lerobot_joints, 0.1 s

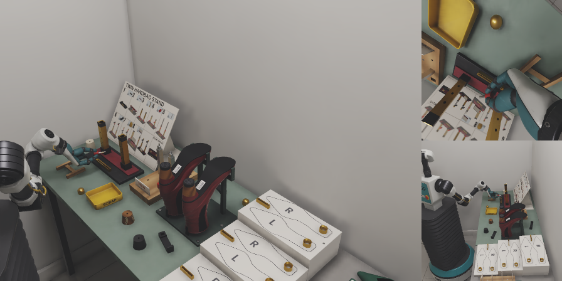R joints 35 -4 67 -48 -83 -112, 573 -369 98, 37 -92 -12, -11 9 -99, 7, tips 15 35 124, 24 55 126, 6 59 125, -10 43 56, -22 42 51. Torso joints 294. Base. Camera -993 -519 1076, 83 -20 -52, -23 -97 0
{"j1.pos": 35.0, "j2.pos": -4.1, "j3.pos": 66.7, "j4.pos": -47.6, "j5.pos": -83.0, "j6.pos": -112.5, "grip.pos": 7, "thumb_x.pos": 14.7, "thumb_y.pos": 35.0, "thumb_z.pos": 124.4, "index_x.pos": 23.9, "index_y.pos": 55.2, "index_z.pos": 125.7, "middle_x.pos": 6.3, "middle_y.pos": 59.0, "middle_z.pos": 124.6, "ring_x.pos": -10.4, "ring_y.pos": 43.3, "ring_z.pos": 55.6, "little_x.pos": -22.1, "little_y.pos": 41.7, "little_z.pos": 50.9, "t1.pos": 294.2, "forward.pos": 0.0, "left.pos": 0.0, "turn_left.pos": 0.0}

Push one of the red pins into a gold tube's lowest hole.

{"j1.pos": 37.6, "j2.pos": -5.8, "j3.pos": 60.4, "j4.pos": -50.7, "j5.pos": -81.3, "j6.pos": -119.4, "grip.pos": 0, "thumb_x.pos": 17.8, "thumb_y.pos": 51.2, "thumb_z.pos": 119.3, "index_x.pos": 21.4, "index_y.pos": 45.2, "index_z.pos": 121.7, "middle_x.pos": 6.0, "middle_y.pos": 52.1, "middle_z.pos": 121.7, "ring_x.pos": -10.7, "ring_y.pos": 43.6, "ring_z.pos": 55.4, "little_x.pos": -21.6, "little_y.pos": 41.7, "little_z.pos": 50.8, "t1.pos": 294.2, "forward.pos": -0.1, "left.pos": 0.0, "turn_left.pos": 0.0}
